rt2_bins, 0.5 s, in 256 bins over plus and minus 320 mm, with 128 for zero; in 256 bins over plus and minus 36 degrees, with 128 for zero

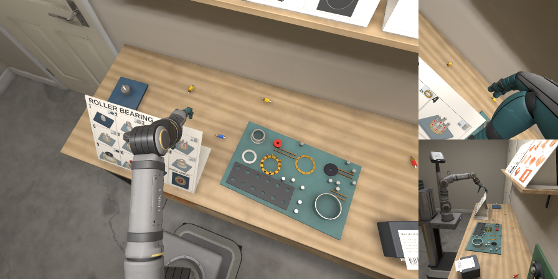R 447 127 1212, 0 0 -100, 100 0 0, 81, tips 13 -10 103, 18 89 104, 3 90 105. Base. Camera 222 -85 1871, 32 18 -93, 36 -93 -5

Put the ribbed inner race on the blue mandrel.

0 128 128 128 128 128 128 0 128 128 128 128 128 128 128 128 128 133 85 128
